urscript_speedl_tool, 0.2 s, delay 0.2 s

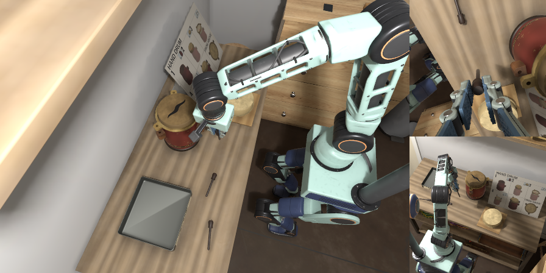R 28 691 400, 9 97 21, -93 1 38, 17. Base. Camera 950, -2 88 48, 100 2 0

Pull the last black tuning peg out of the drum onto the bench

speedl(in_tool([0.149, -0.134, 0.143, 0.01, -0.35, 0.13]), a=5)
rq_move(255)
set_base([0.000, 0.000, 0.00])
